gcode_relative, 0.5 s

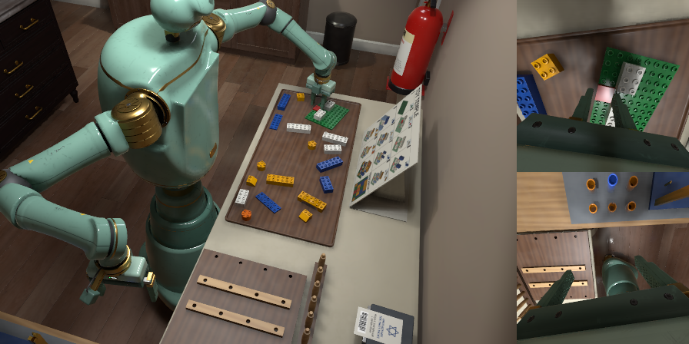R 158 -562 225, 0 0 -100, -99 -17 0, 110. L 417 526 39, -1 1 -100, 94 -33 -1, 35. Base. Camera 546 -927 1091, -18 68 -72, 96 28 2

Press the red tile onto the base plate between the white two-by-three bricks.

T2 G91 G1 X-0.8 Y0.1 Z-3.3 A0.0 B0.0 C0.0 S0.0
